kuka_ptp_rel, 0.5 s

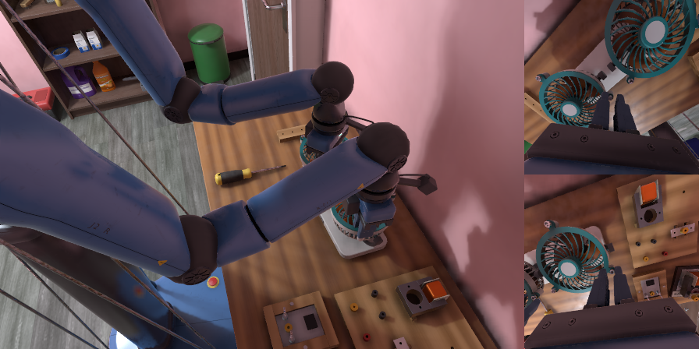R joints -16 15 94 0 -108 -167, 506 -94 157, 1 0 -100, 4 -100 0, 14. L joints -20 10 99 0 -110 159, 469 74 157, 0 -1 -100, -66 -75 0, 14. Torso joints 794. Base. Camera 319 -440 768, 1 64 -76, 99 -11 -8

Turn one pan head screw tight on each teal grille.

R: PTP_REL {A1 -0.18, A2 0.37, A3 -0.80, A4 0.15, A5 -0.08, A6 -0.38}
L: PTP_REL {A1 0.41, A2 -0.31, A3 -0.05, A4 -0.32, A5 0.37, A6 6.80}
